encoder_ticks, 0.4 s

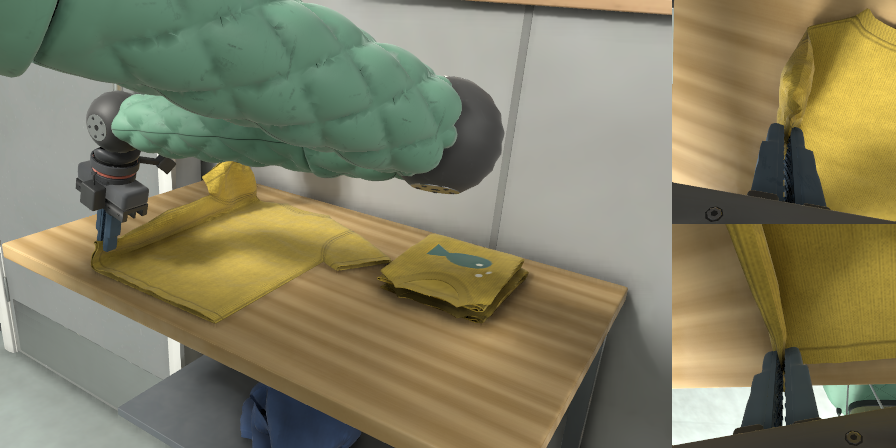R joints 69 21 -98 114 64 -69 95, 552 147 868, 0 26 -96, 1 -96 -26, 5. L joints 100 24 -125 86 94 -73 60, 860 149 948, 0 27 -96, 1 -96 -27, 3. Torso joints 782. Base. Camera -14 -658 1283, 78 51 -37, 56 -82 5
2833,2291,933,3342,2771,1263,3131,5,3188,2319,621,3027,3113,1219,2731,3,782,0,0,2048

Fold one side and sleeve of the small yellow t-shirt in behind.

2776,2383,968,3379,2748,1416,3066,6,3156,2190,618,2949,3080,1083,2793,5,782,0,0,2048
